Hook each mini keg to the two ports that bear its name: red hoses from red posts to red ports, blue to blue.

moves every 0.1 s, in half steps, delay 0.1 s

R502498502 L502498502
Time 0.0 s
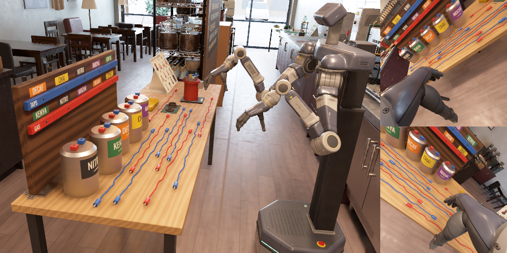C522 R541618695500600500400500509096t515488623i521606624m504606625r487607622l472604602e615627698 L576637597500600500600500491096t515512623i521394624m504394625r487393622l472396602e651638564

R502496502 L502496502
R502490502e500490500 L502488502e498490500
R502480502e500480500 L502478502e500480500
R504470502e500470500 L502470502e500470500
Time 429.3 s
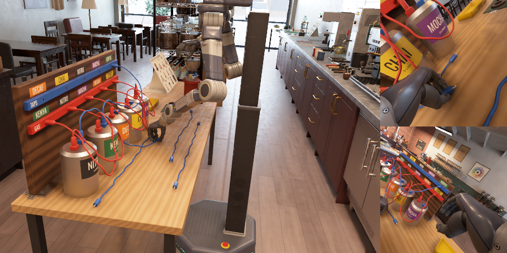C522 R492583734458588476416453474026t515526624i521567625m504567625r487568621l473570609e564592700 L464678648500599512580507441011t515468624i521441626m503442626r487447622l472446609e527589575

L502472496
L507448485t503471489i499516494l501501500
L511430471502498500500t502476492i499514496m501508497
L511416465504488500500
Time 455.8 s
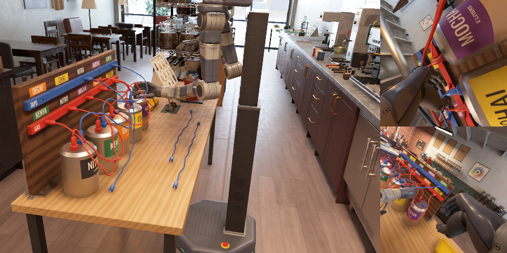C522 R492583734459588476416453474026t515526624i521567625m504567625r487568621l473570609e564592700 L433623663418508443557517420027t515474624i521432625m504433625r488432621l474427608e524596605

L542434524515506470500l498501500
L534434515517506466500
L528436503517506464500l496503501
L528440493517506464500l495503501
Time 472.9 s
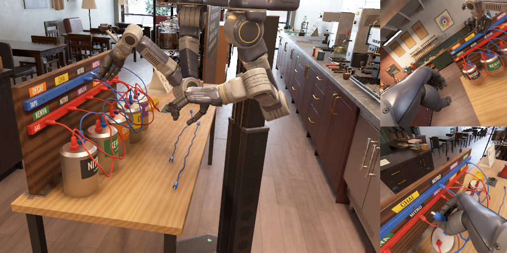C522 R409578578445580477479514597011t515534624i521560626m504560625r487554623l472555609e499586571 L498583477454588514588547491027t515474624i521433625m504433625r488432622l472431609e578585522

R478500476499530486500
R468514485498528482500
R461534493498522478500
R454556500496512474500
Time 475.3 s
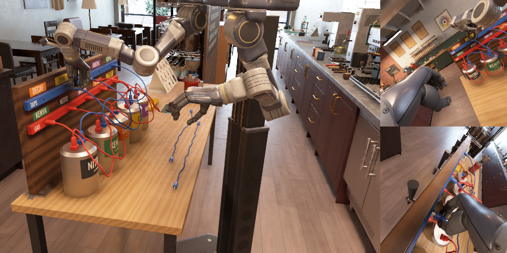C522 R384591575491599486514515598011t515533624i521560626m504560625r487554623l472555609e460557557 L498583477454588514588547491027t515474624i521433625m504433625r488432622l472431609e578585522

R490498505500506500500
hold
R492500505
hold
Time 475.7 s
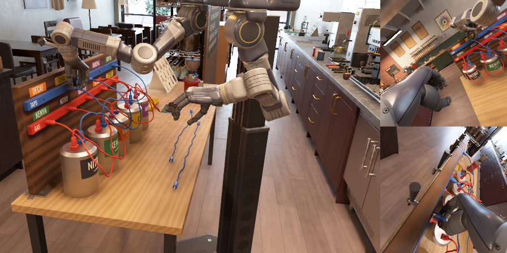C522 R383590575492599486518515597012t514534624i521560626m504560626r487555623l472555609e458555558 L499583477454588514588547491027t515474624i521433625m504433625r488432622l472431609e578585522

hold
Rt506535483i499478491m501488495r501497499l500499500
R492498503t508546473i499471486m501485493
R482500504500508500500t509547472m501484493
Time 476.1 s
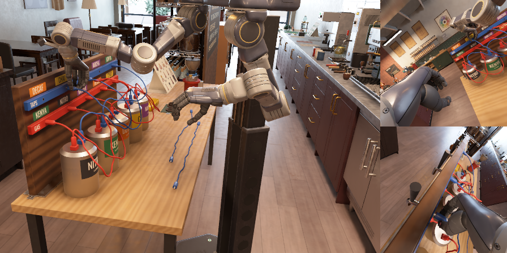C522 R382591574492599486518515597011t513534624i518560626m504560626r487555623l472554609e458555558 L499583476454588514588547491027t515474624i521433625m504433625r488432622l472431609e578585522

R472500507500516500500t509547471i501470485m501484492
R465498507498516500500t509547471i499469485m501483492r500496498
R459496508498516502500t510547471m501482491r502489495l500499500
R465498507500510502500
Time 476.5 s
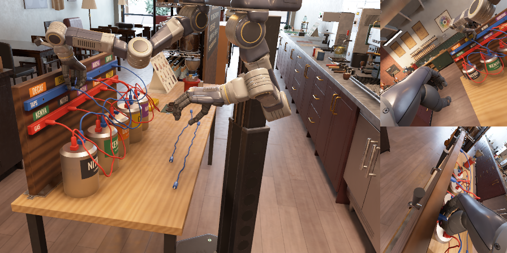C522 R380590575493599487528515595011t511536623i521560626m503562627r486557624l472554609e452551560 L500582477454588514587548491027t515474624i521433625m504433625r488432622l472431609e578585522

hold
hold
R478500504500500504500
R488500503
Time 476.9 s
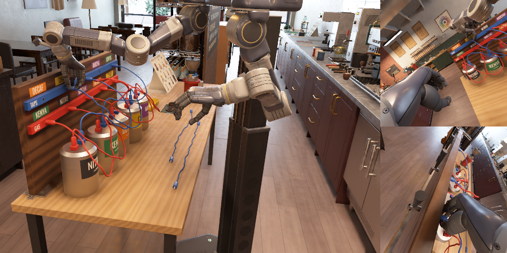C522 R380590575494599487531514594010t509536623i521560626m501562627r487557624l472553609e450548562 L500582477454588514587548491027t515474624i521433625m504433625r488432622l472431609e578585522

R496500502500500502500e509500489
R502500502500500500500t512546473i497471486m503483492r502489495
Rt509536482i498477490m503486494r501494497l499504501
R500500502t505511496i499494496m502497497r500504498l499509501
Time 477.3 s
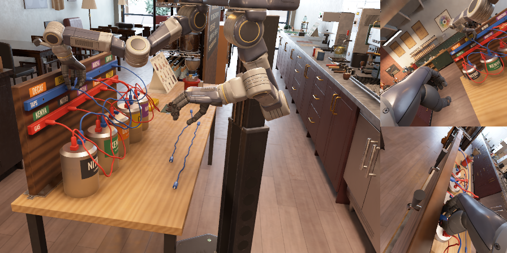C522 R380590575494599487531514594010t511536624i522560626m502561626r487557623l472553609e452549560 L498583477454588514588547491027t515474624i521433625m504433625r488432622l472431609e578585522

Rt504493501i500506499m501505499r501507498l500512500
Rt504490501i501507499m501506499r501509498l501512499
Rt504490501i500507500m501505499r501508499
Ri500503500r500505500l500505500
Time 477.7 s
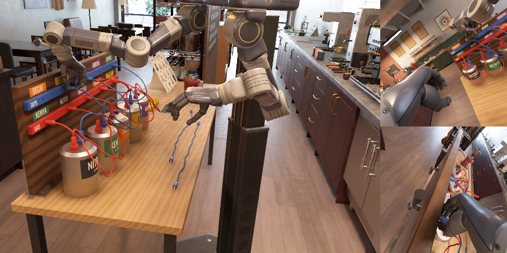C522 R380591575494599487530514594023t515529624i521566625m503566625r488565621l472567609e452549560 L498583477454588514588547491027t515474624i521433625m504433625r488432622l472431609e578585522

Rt500499500m501501500r500501501
R506494501i500499500
R514470503500498500500m500499500
R524444504500494502500m500499500e520490474
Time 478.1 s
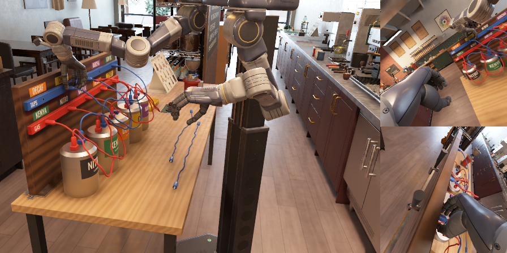C522 R380589575494599487530514594027t515526624i521568625m504568625r488568622l472570609e452550559 L498583477454588514588547491027t515474624i521433625m504433625r488432622l472431609e578585523

R542436498503484506500e546492454
R556440495503474508500e564508452
R556454495493476517500
R548470498484480526500
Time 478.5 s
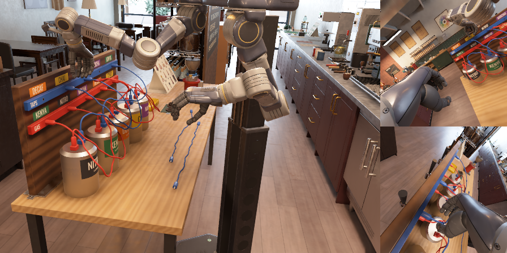C522 R389576574490598486516515597027t515526624i521567625m504567625r488568622l472570609e462549551 L498583477454588514588547491027t515474624i521433625m504433625r488432622l472431609e578585522

R542478498478484528500
R540482500475484530500
R539484505477476534500
R541484506481468538500
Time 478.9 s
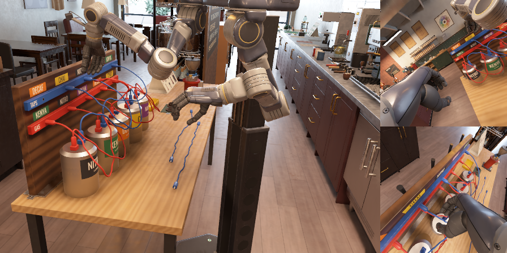C522 R397572572473591469500532595027t515526624i521567625m504567625r488568622l472570609e477557547 L498583477454588514588547491027t515474624i521433625m504433625r488432622l472431609e578586522

R537490511489462537500
R532498517497458534500
R528502522503456532500
R524506524509454529500
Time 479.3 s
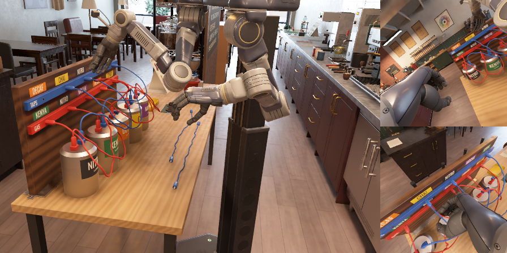C522 R405569573461579452463535586027t515526624i521567625m504567625r488568622l472570609e491570552 L498583477454588514588547491027t515474624i521433625m504433625r488432622l472431609e578586522

R522508524510452525500
R524506524512452523500
R526506526516452521500
R526506526518452518500
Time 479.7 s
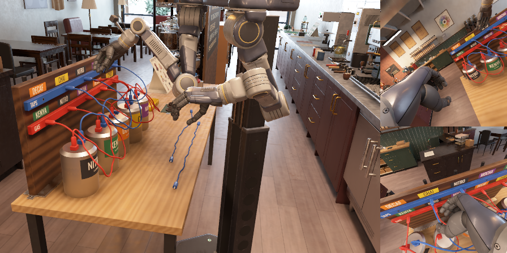C522 R411571578465575444426514565027t515526624i521567625m504567625r488568622l472570609e498583566 L498583477454588514588547491027t515474624i521433625m504433625r488432622l472431609e578586522

R526506524520452518500
R526506522522452516500
R528506522523452514500
R530508519525452514500
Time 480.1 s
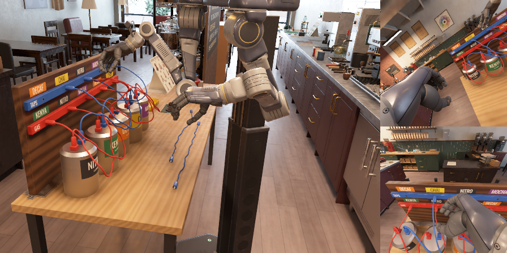C522 R416572583475580445408497539027t515526624i521567625m504567625r488568622l472570609e500591581 L498583477454588514588547491027t515474624i521433625m504433625r488432622l472431609e578586522

R530508519523452514500
R532508521521450514500
R536510523522450516500
R540512522522450516500
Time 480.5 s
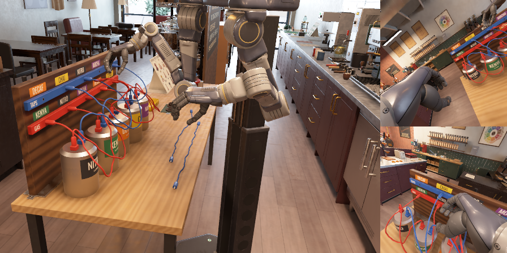C522 R424575588485588455402481495027t515526624i521567625m504567625r488568622l472570609e500594592 L498583477454588514588547491027t515474624i521433625m504433625r488432622l472431609e578586522

R544512522520450518500e527506552
R548512524518452522500e558504587
R551514526514456525500e586496609
R555516525510458523500e597482598
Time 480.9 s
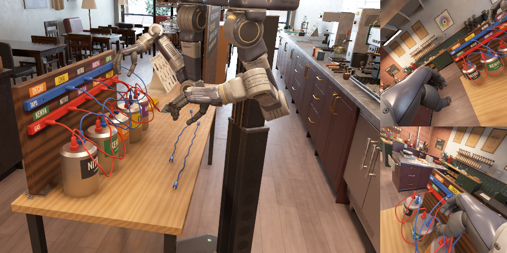C522 R433578594486592464415470457027t515526624i521567625m504567625r488568622l472570609e507596605 L498583477454588514588547491027t515474624i521433625m504433625r488432622l472431609e578585522

R557516527506462524500e601470569
R555516527500468524500
R549516526494476521500
R540514524491482515500
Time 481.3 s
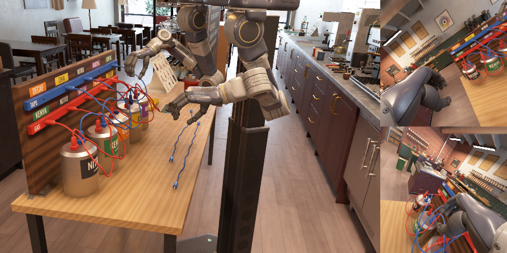C522 R445582600479590463436458436027t515526624i521567625m504567625r488568622l472570609e529590621 L498583477454588514588547491027t515474624i521433625m504433625r488432622l472431609e578585522

R523508514495490509500
hold
R500500500500498500500
hold
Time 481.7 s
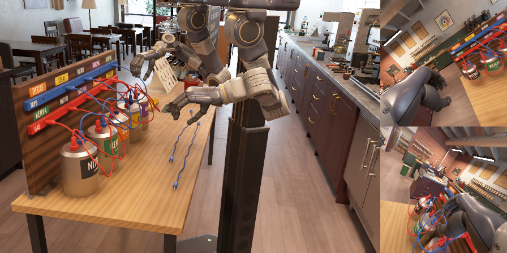C522 R449583603476588458442453433027t515526624i521567625m504567625r488568622l472570609e537586620 L499583477454588514588547491027t515474624i521433625m504433625r488432622l472431609e578585522

hold
hold
hold
R502500500
hold
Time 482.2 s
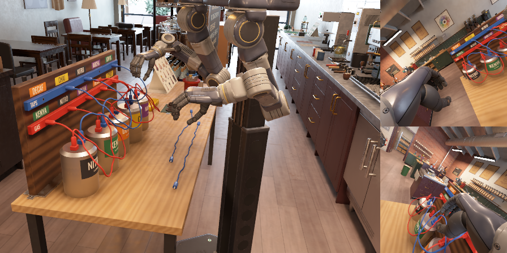C522 R449583602477588458443453433027t515526624i521567625m504567625r488568622l472570609e536587621 L498583477454588514588547491027t515474624i521433625m504433625r488432622l472431609e578585522

hold
B499500500
B491500500
R502498500 B476501500
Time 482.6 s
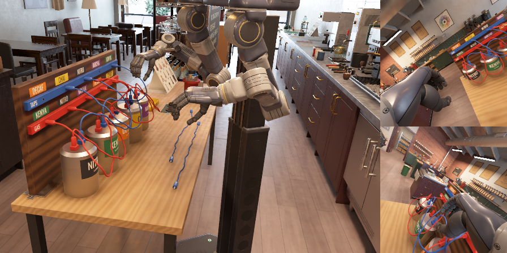C522 R449583602477588458443453433027t515526624i521567625m504567625r488568622l472570609e536586621 L498583477454588514588547491027t515474624i521433625m504433625r488432622l472431609e578585522

B464501500
B460501500
B465501500
B478501500
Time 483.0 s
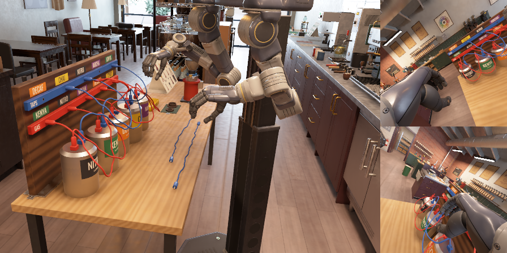C522 R465583608477588458443453433027t515526624i521567625m504567625r488568622l472570609e550586625 L514582483454588514588547491027t515474624i521433625m504433625r488432622l472431609e591585528

hold
hold
R477506490
hold
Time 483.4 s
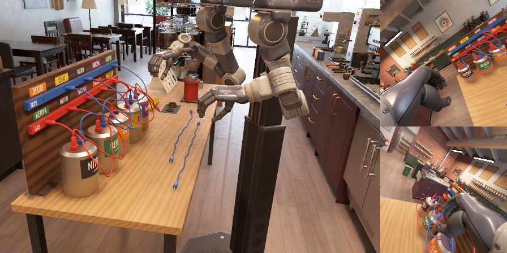C522 R467583609477588458443453433027t515526624i521567625m504567625r488568622l472570609e554587627 L516583483454588514588547491027t515474624i521433625m504433625r488432622l472431609e596586528

hold
hold
hold
hold
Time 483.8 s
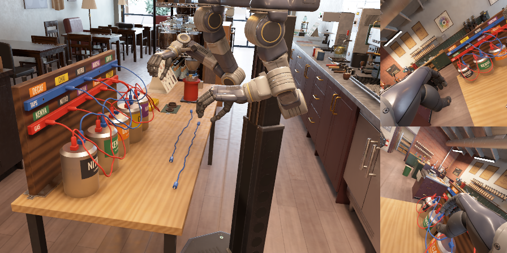C522 R468583609477588458443453433027t515526624i521567625m504567625r488568622l472570609e555586627 L517582484454588514588547491027t515474624i521433625m504433625r488432622l472431609e596585529

hold
hold
R502522476506506477500t500503500i500499500r500497500l500498500
R512540455510512457500t501512497i499494499m500497499
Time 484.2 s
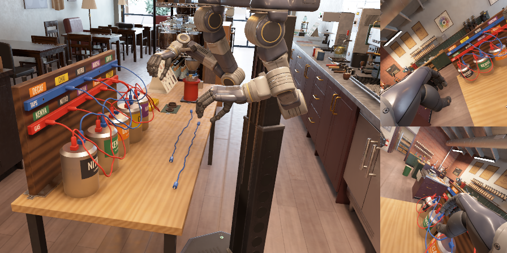C522 R467584608479589459441455433027t515526624i521567625m504567625r488568622l472570609e555586627 L516583483454588514588547491027t515474624i521433625m504433625r488432622l472431609e596585529

R517544448514512455500t500504499i500498500m500499500
R515546448516512458500t501512496i500493498m500496499
R513546447516514460500t500499501i500499500m500500501
R511546445517514462500t500507499i500496499m500498500
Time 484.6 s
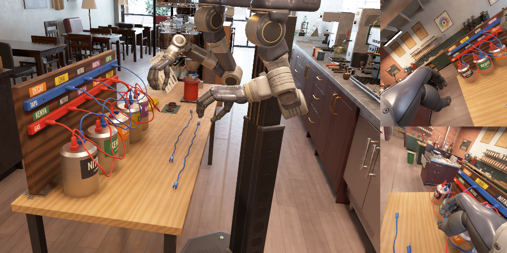C522 R472595597508595470424486436012t516537622i521561624m504564625r488565622l472568609e554585633 L517582483454588514588547491027t515474624i521433625m504433625r488432622l472431609e596585529

R513548445517514470500t499492502i500504501m500501500
R515550444518516476500t499493502
R519550446518516482500m500501500
R519550446519516488500
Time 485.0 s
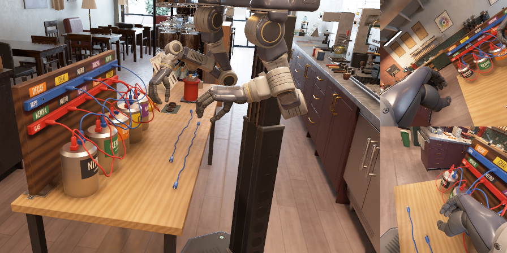C522 R475606584527594481417512445019t515531624i521564625m504565625r488565622l472568609e548587636 L516583483454588514588547491027t515474624i521433625m504433625r488432622l472431609e596585529

R519550444517516492500
R519550444516518499500
R519550446516518503500
R519550446515518507500
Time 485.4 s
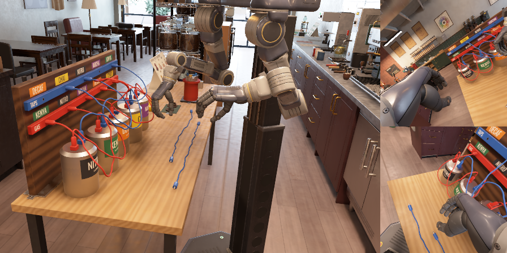C522 R480617572529595490412522458021t515529625i521565625m504565625r488565622l472568609e542588639 L516583483454588514588547491027t515474624i521433625m504433625r488432622l472431609e596585529

R519550448513520513500
R520550450509520515500
R520548452508520517500
R520548452506522518500
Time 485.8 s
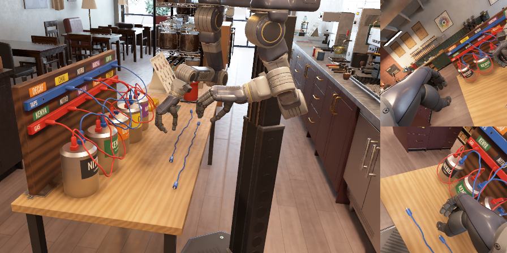C522 R483627562521598495406518472021t515529625i521565625m504565625r488565622l472568609e536590638 L516583483454588514588547491027t515474624i521433625m504433625r488432622l472431609e596585529

R520550452505524516500
R520552452503524516500
R520552452501524514500
R518556452499526512500
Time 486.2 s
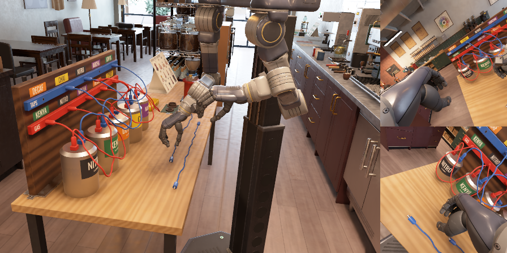C522 R488640549506600497401505491021t515529625i521565625m504565625r488565622l472568609e528593632 L516583483454588514588547491027t515474624i521433625m504433625r488432622l472431609e596585529

R516564454499526512500
R516572460497524510500
R512582473495520509500
R507584487493514507500
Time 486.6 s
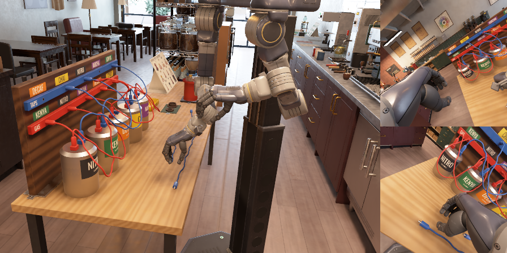C522 R491653540497600496400497508021t515529625i521565625m504565625r488565622l472568609e520596618 L516583483454588514588547491027t515474624i521433625m504433625r488432622l472431609e596585529

R504566498492508505500
R502542504
R500520504498500502500
hold
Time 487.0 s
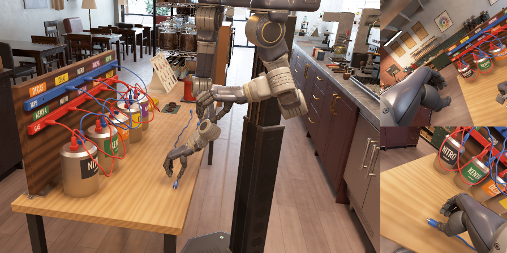C522 R491669538492599492401493515021t515529625i521565625m504565625r488565622l472568609e517596613 L516583483454588514588547491027t515474624i521433625m504433625r488432622l472431609e596585529

hold
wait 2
R502500504
hold
hold
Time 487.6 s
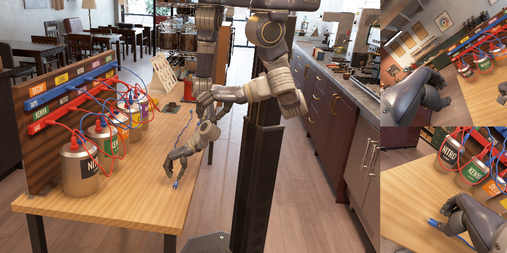C522 R491669538492599492401493515021t515529625i521565625m504565625r488565622l472568609e517596613 L516583483454588514588547491027t515474624i521433625m504433625r488432622l472431609e596585529

hold
R504512504500502500500
R509524505
R506528503
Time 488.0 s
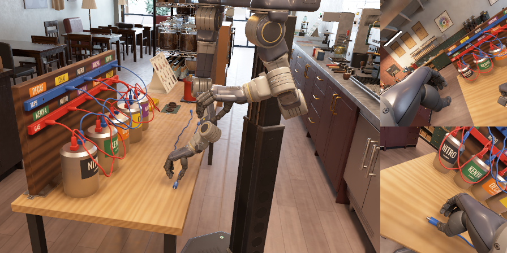C522 R492671539492599493402493516021t515529625i521565625m504565625r488565622l472568609e517596612 L516583483454588514588547491027t515474624i521433625m504433625r488432622l472431609e596585529

R502524502
R500522502
R500522502
R502518500
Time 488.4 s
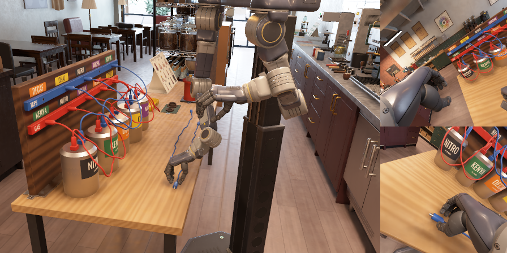C522 R492676539492599492402493516021t515529625i521565625m504565625r488565622l472568609e516596610 L516583483454588514588547491027t515474624i521433625m504433625r488432622l472431609e596585529

R502514500
hold
hold
R498506504t501505500i500496500m500496500r500494500l500495500
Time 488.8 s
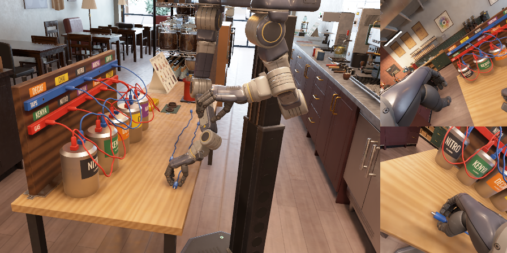C522 R493678538492599492401493516020t514530624i521565625m504565625r488565622l472568609e515595608 L517583483454588514588547491027t515474624i521433625m504433625r488432622l472431609e596585529

hold
Rt501505500i500496500m500496500r500494500l500495500
Rt501502499i500501500m500496500r500494499l500495500
Rt502506499i500498500m500499500r500498500
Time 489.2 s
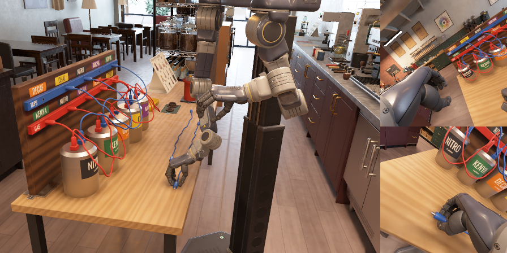C522 R493678538492599492401493516016t514531625i521562625m504562625r488559622l472562609e516595608 L517583483454588514588547491027t515474624i521433625m504433625r488432622l472431609e596585529

Rt503517495i500492498m500497499
Rt504528489i499486495m500494497
Rt504531487i499484494m500492497r500499500l500499500
hold
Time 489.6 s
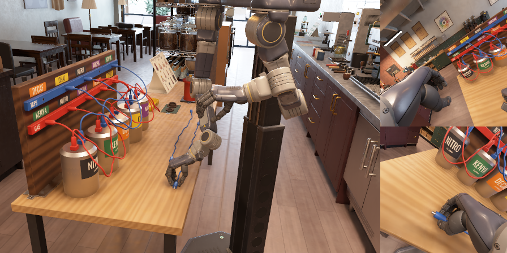C522 R493678538492599492401493516012t515535624i521562625m504561625r488557622l472559609e516595608 L517583483454588514588547491027t515474624i521433625m504433625r488432622l472431609e596585529

hold
R498488504l500499500
R499468506
R499452516t503526490i499484495r500498499
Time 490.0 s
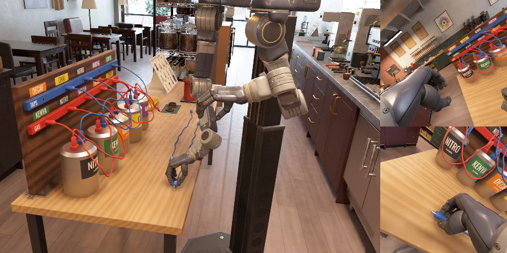C522 R493676538492599492401493516011t514536624i521562626m503561626r488557622l472558609e516596609 L516583483454588514588547491027t515474624i521433625m504433625r488432622l472431609e596585529

R503442528t503521492i499487496m501494497
R499436538504500504500t503522491i499486495m501493497l500499500
R494432547511498507500t503525490i499484495m501491497
R485428556517494510500t504528488i499482493m501490496
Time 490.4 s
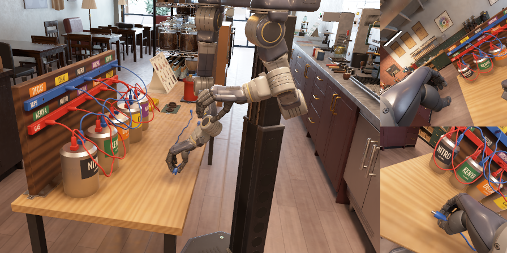C522 R492663545490599495402491515012t515536624i521563626m504562626r488557622l472557609e520596618 L516583483454588514588547491027t515474624i521433625m504433625r488432622l472431609e596585529

R478428562523492512500t504529487i499481493
R474430567527488514500
R470432569529486513500i500481493
R470432571527484514500e517486551
